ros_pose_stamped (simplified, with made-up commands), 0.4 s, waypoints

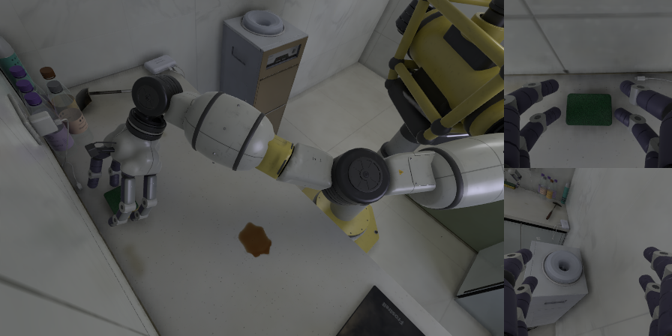R 352 -776 448, 89 19 -41, 37 -82 44, 202, tips 30 -117 235, 29 116 235, -29 116 235, -29 -116 235. L 1102 315 58, 43 30 -85, 57 -82 -1, 113, tips 29 71 235, 29 -67 235, -29 -67 235, -29 67 235. Camera 847 697 742, -17 -58 -80, -99 8 15
right_pose: {position: {x: 0.3523, y: -0.7763, z: 0.4483}, orientation: {x: 0.787, y: 0.290, z: 0.539, w: 0.079}}
right_gripper: {position: 0.2017}
right_thumb: {thumb_x: 0.0295, thumb_y: -0.1166, thumb_z: 0.2346}
right_index: {index_x: 0.0295, index_y: 0.1164, index_z: 0.2347}
right_middle: {middle_x: -0.0295, middle_y: 0.1164, middle_z: 0.2347}
right_ring: {ring_x: -0.0295, ring_y: -0.1164, ring_z: 0.2347}
left_pose: {position: {x: 1.1023, y: 0.3146, z: 0.0576}, orientation: {x: -0.919, y: -0.287, z: -0.258, w: 0.084}}
left_gripper: {position: 0.1128}
left_thumb: {thumb_x: 0.0295, thumb_y: 0.0714, thumb_z: 0.2350}
left_index: {index_x: 0.0295, index_y: -0.0669, index_z: 0.2347}
left_middle: {middle_x: -0.0295, middle_y: -0.0669, middle_z: 0.2347}
left_ring: {ring_x: -0.0295, ring_y: 0.0669, ring_z: 0.2347}

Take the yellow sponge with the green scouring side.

right_pose: {position: {x: 0.3521, y: -0.7764, z: 0.4486}, orientation: {x: 0.787, y: 0.290, z: 0.540, w: 0.079}}
right_index: {index_x: 0.0295, index_y: 0.1163, index_z: 0.2347}
right_middle: {middle_x: -0.0295, middle_y: 0.1163, middle_z: 0.2347}
left_pose: {position: {x: 1.1085, y: 0.3198, z: 0.0463}, orientation: {x: -0.918, y: -0.287, z: -0.262, w: 0.081}}
left_gripper: {position: 0.1097}
left_thumb: {thumb_x: 0.0295, thumb_y: 0.0674, thumb_z: 0.2349}
left_index: {index_x: 0.0295, index_y: -0.0676, index_z: 0.2344}
left_middle: {middle_x: -0.0295, middle_y: -0.0699, middle_z: 0.2348}
left_ring: {ring_x: -0.0295, ring_y: 0.0698, ring_z: 0.2348}
